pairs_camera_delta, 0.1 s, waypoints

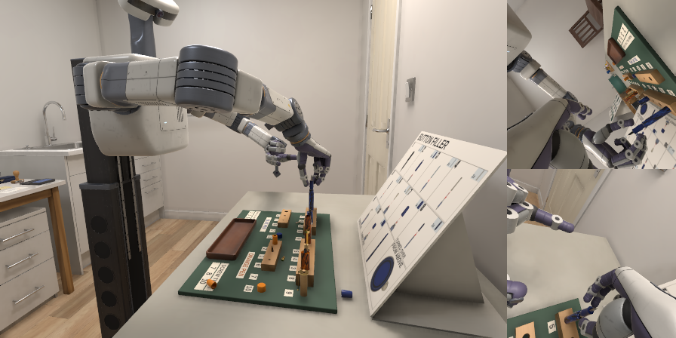R 171 35 861, 2 98 19, 85 -12 51, 22, tips 15 28 124, 24 65 125, 6 66 125, -10 40 66, -22 39 59. L 121 -32 944, 60 13 -79, 80 -13 58, 96, tips 15 12 123, 23 -106 124, 6 -106 125, -10 -40 66, -21 -39 60. Base. Camera 1121, -3 -98 -18

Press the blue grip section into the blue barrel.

R: position x=+0 y=+0 z=+0 rotation rx=+0.0 ry=+0.0 rz=-0.6 thumb thumb_x=+0 thumb_y=+0 thumb_z=+0 index index_x=+0 index_y=+1 index_z=+0 middle middle_x=+0 middle_y=+0 middle_z=+0 ring ring_x=+0 ring_y=+1 ring_z=+0 little little_x=+1 little_y=+0 little_z=-1 | L: position x=+0 y=+0 z=+0 rotation rx=-0.2 ry=-0.3 rz=+0.1 thumb thumb_x=+0 thumb_y=+0 thumb_z=+0 index index_x=+0 index_y=+0 index_z=+0 middle middle_x=+0 middle_y=+0 middle_z=+0 ring ring_x=+0 ring_y=+0 ring_z=+1 little little_x=+1 little_y=+0 little_z=+1 | base forward=+0 left=+0 turn_left=+0.0
